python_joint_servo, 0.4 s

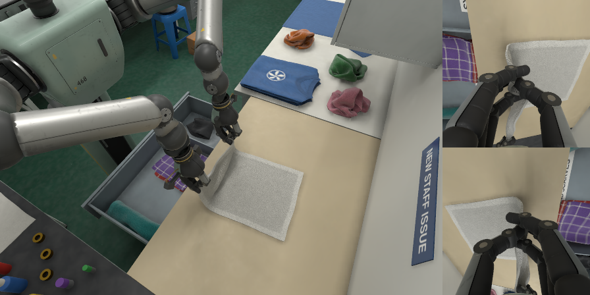R joints 111 23 -118 101 -63 2 -12, 578 -102 912, 22 2 -97, -97 1 -22, 0, tips 0 4 139, 23 -6 141, 0 19 150, -23 -4 141. L joints 112 24 -120 102 -62 4 -13, 575 112 912, 21 -2 -98, 98 1 21, 0, tips 0 3 143, 23 10 141, 0 -12 150, -23 10 141. Torso joints 696. Base. Camera 832 -359 1592, -32 49 -81, 87 49 -4
right.servo_j([1.932, 0.400, -2.060, 1.769, -1.099, 0.040, -0.209])
right.gripper.move(0.000)
right.move_thumb(0.000, 0.004, 0.139)
right.move_index(0.023, -0.006, 0.141)
right.move_middle(0.000, 0.019, 0.150)
right.move_ring(-0.023, -0.004, 0.141)
left.servo_j([1.957, 0.414, -2.096, 1.784, -1.074, 0.063, -0.221])
left.gripper.move(0.000)
left.move_thumb(0.000, 0.003, 0.143)
left.move_index(0.023, 0.010, 0.141)
left.move_middle(0.000, -0.012, 0.150)
left.move_ring(-0.023, 0.010, 0.141)
torso.move(0.696)
base.move(0.000, 0.000, 0.000)

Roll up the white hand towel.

right.servo_j([1.886, 0.396, -2.060, 1.751, -1.109, 0.118, -0.228])
right.move_thumb(0.000, 0.014, 0.132)
right.move_middle(0.000, -0.005, 0.141)
left.servo_j([1.911, 0.396, -2.098, 1.756, -1.096, 0.149, -0.231])
left.move_thumb(0.000, -0.016, 0.132)
left.move_index(0.023, 0.011, 0.140)
left.move_middle(0.000, 0.011, 0.140)
left.move_ring(-0.023, 0.011, 0.140)
